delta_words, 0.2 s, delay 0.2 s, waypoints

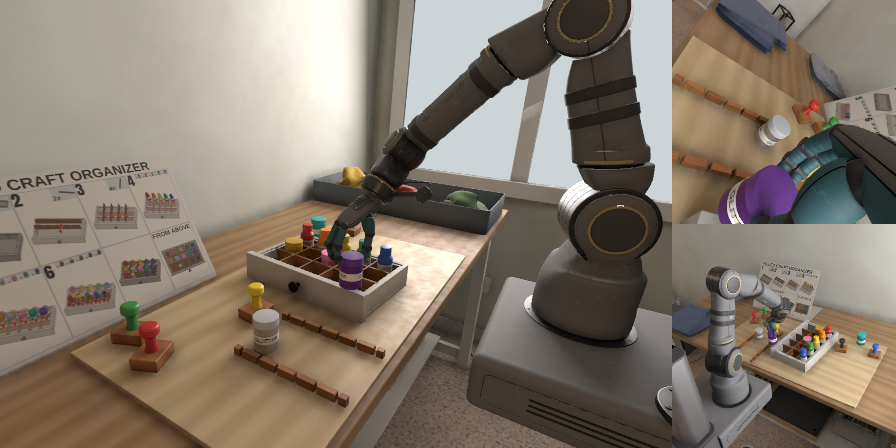R 40 280 644, -1 100 0, -88 -1 -47, 36, tips 13 16 104, 18 65 105, 3 64 105. Base. Camera 421, 1 32 95, 100 -4 0

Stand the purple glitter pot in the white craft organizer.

R right 48 down 6 away 93 cw 8 close 15t501518496i499486497m500494499 B501500500
